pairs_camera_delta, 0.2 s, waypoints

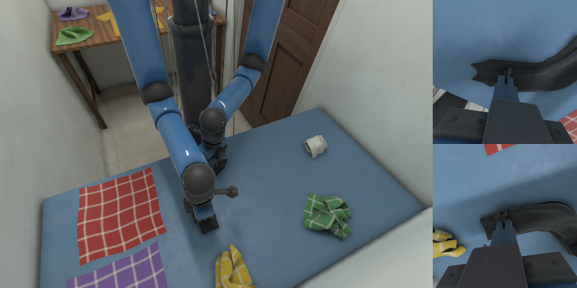R -46 216 657, -3 61 80, -34 -75 56, 3. L -15 69 771, -2 60 80, -70 56 -45, 3. Base. Camera 1444, 2 -61 -79

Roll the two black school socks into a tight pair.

R: position x=+7 y=+6 z=+9 rotation rx=-0.1 ry=+0.1 rz=+0.0 grip=-3 | L: position x=+7 y=+8 z=+7 rotation rx=+0.1 ry=-2.1 rz=-2.8 grip=-3 | base forward=+0 left=+0 turn_left=+0.0
